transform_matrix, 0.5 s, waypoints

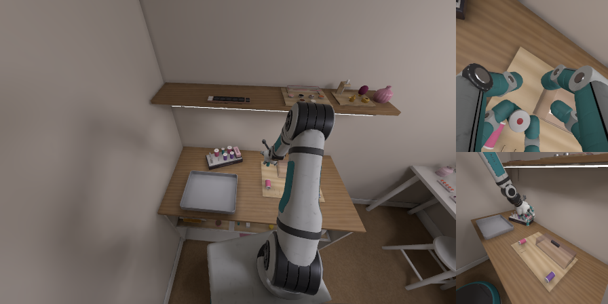R 655 -236 1023, 56 -21 -80, -55 -82 -17, 44, tips 0 -30 147, 28 -9 147, 18 24 147, -18 24 147, -28 -9 147. Base. Camera 21 170 1822, 67 -13 -73, -19 -98 0
matrix: 0.615 -0.552 0.563 0.655 -0.537 -0.816 -0.213 -0.236 0.577 -0.171 -0.799 1.023; gripper: 0.044; thumb: 0.000 -0.030 0.147; index: 0.028 -0.009 0.147; middle: 0.018 0.024 0.147; ring: -0.018 0.024 0.147; little: -0.028 -0.009 0.147
base: 0.000 0.000 0.000

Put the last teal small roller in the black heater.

matrix: 0.656 -0.497 0.568 0.713 -0.497 -0.851 -0.171 -0.145 0.568 -0.170 -0.805 1.033; index: 0.029 -0.010 0.147; ring: -0.017 0.022 0.147; little: -0.027 -0.007 0.146
base: 0.000 0.001 0.000
